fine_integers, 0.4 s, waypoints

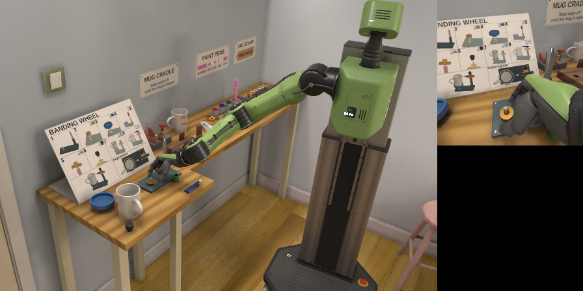R 422 -646 37, 51 -37 -78, -56 -83 2, 34, tips 15 12 124, 15 78 125, 7 44 73, -10 41 65. Base. Camera 1503 128 892, -80 -37 -47, -45 89 5
42220,-64553,3713,26579,-7996,9276,3409,1481,1188,12410,1505,7794,12548,660,4398,7348,-986,4050,6526,0,0,0

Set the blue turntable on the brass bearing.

40598,-64177,8812,25327,-10001,7707,3013,1481,1588,12410,1503,7740,12547,660,4394,7429,-985,4049,6581,-1,0,9
